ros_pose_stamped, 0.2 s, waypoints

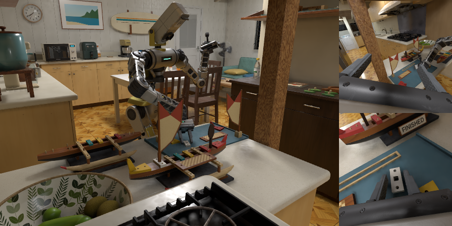R 460 -323 772, 58 -57 -57, -70 -72 0, 38. L 311 238 1211, 57 -82 -7, -77 -50 -38, 110. Base. Camera 1042 -1322 1276, -54 79 -29, 82 57 0
right_pose: {position: {x: 0.4604, y: -0.3231, z: 0.7720}, orientation: {x: 0.822, y: -0.335, z: 0.427, w: 0.175}}
right_gripper: {position: 0.0380}
left_pose: {position: {x: 0.3105, y: 0.2385, z: 1.2111}, orientation: {x: 0.568, y: -0.460, z: 0.654, w: 0.192}}
left_gripper: {position: 0.1100}
base: {forward: 0.0000, left: 0.0000, turn_left: 0.000}

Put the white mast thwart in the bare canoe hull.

right_pose: {position: {x: 0.4607, y: -0.3231, z: 0.7694}, orientation: {x: 0.822, y: -0.334, z: 0.427, w: 0.174}}
left_pose: {position: {x: 0.3108, y: 0.2384, z: 1.2110}, orientation: {x: 0.568, y: -0.460, z: 0.654, w: 0.192}}
